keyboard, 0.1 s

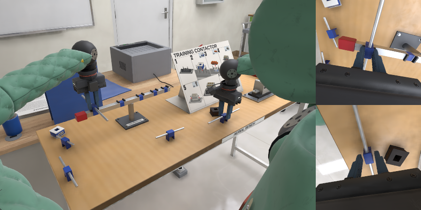R 288 522 880, 0 100 0, -59 0 81, 30. L -261 425 800, 0 100 0, 81 0 58, 19. Base. Camera 560, -1 47 88, 100 2 0

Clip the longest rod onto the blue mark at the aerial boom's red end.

R> x30 L> z21
